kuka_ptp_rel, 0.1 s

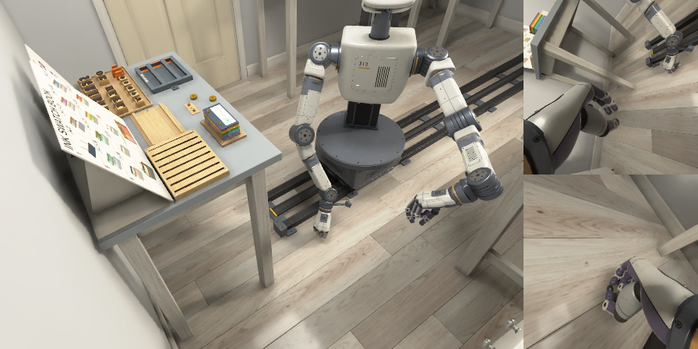R joints 39 11 -116 46 -3 -38 122, 479 -117 -4, 1 0 -100, 100 -8 1, 3, tips 17 33 106, 18 59 107, 6 43 69, -10 41 61, -21 40 56. L joints 79 15 -38 27 87 -90 -102, 731 169 538, 27 -17 -95, 23 97 -11, 13, tips 15 -33 125, 24 -60 125, 7 -61 126, -10 -40 66, -21 -39 60. Torso joints 225. Base. Camera 1471 -110 1467, -66 -20 -72, -23 97 -6

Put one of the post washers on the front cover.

R: PTP_REL {A1 0.26, A2 0.39, A3 0.04, A4 0.92, A5 0.13, A6 -0.47, A7 -0.20}
R: GRIP(0.6)
L: PTP_REL {A1 -0.04, A2 0.05, A3 0.01, A4 0.14, A5 0.01, A6 -0.01, A7 0.07}
L: GRIP(13.6)
